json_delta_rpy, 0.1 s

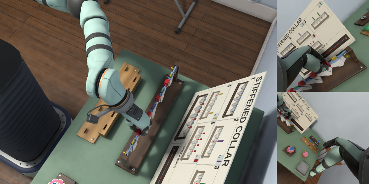R 468 -287 383, 0 0 -100, 100 0 0, 81, tips 13 -10 103, 18 89 104, 3 90 105. L 689 58 129, 3 -6 -100, -100 -9 -3, 2, tips 11 -28 104, 13 -48 106, 6 -37 53. Camera 819 -183 904, -22 40 -89, 88 48 0

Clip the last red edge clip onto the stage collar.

{"left": {"position": {"x": 0.1, "y": -0.2, "z": 7.8}, "grip": 0.05, "thumb": {"thumb_x": -0.1, "thumb_y": 2.0, "thumb_z": 0.1}, "index": {"index_x": -0.4, "index_y": -1.3, "index_z": 0.4}}}
